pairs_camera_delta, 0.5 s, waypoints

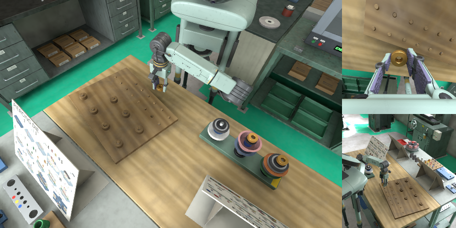R -53 -138 930, -5 56 83, -86 -44 24, 39. Base. Camera 835, 5 -57 -82

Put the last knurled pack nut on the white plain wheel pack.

position x=+145 y=+90 z=-84 rotation rx=+1.4 ry=-18.2 rz=-26.8 grip=-12 | base forward=+0 left=+0 turn_left=+0.0
